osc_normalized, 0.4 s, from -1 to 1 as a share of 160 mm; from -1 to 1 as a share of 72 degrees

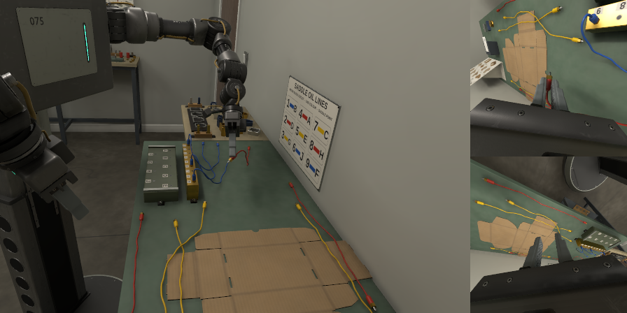R 442 -324 1188, 14 38 -91, -94 34 0, 26. L 539 201 1076, 28 -60 -75, -18 74 -65, 11. Base. Camera 789 -629 1496, -25 86 -44, 94 32 9

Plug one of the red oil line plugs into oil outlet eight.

[0.002, 0.004, -0.003, 0.000, 0.000, 0.000, 0.53, -0.001, 0.008, 0.003, 0.000, 0.000, 0.000, 1.00, 0.000, 0.000, 0.107]
